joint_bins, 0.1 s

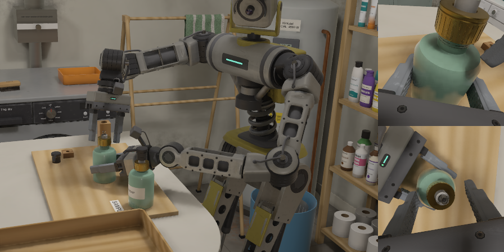R joints 78 13 -66 75 -112 89 -32, 556 -7 135, 24 21 -95, 97 -5 24, 64. L joints 42 28 -60 91 -139 17 9, 566 -18 56, 64 -72 -25, -75 -66 0, 63. Torso joints 432. Base. Camera 1234 1238 653, -58 -75 -32, -80 60 4

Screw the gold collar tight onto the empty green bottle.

134 120 122 113 135 135 84 148 128 128 128 128 128 128 128 122 128 128 128 128
